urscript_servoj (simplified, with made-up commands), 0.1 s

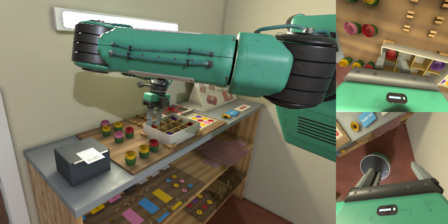R joints 144 80 -126 124 -73 100 -137, 412 -406 1074, 0 0 -100, 0 -100 0, 110. L joints 94 42 -107 102 -93 85 -106, 571 239 864, -5 17 -98, 23 -96 -18, 37. Torso joints 590. Base. Camera -106 654 1195, 77 -55 -33, -57 -82 4
right: servoj([2.5215, 1.3905, -2.1992, 2.1703, -1.2688, 1.7408, -2.3871])
right: rq_move(0)
left: servoj([1.6410, 0.7337, -1.8719, 1.7835, -1.6190, 1.4808, -1.8541])
left: rq_move(168)
set_torso([0.590])
set_base([0.000, 0.000, 0.0000])

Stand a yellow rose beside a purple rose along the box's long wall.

set_base([0.000, 0.000, 0.0001])
